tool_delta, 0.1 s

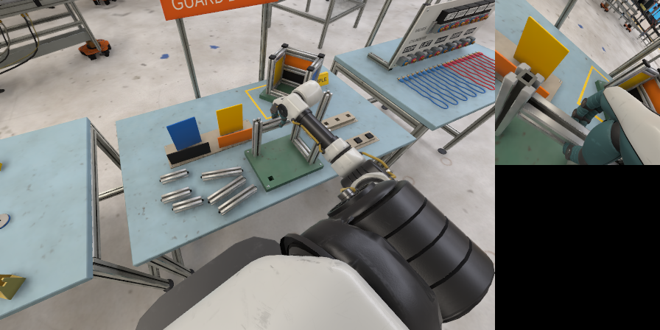R 127 575 623, 1 100 4, -43 -3 90, 22, tips 15 25 124, 23 62 125, 7 62 125, -10 43 56, -22 41 51. Base. Head -35 55. Camera 766, 0 82 57, 100 0 0

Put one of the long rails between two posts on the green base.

R501499530500500500485t502519495i499490497m499490496r500500500l501499501 B500500500 E500500
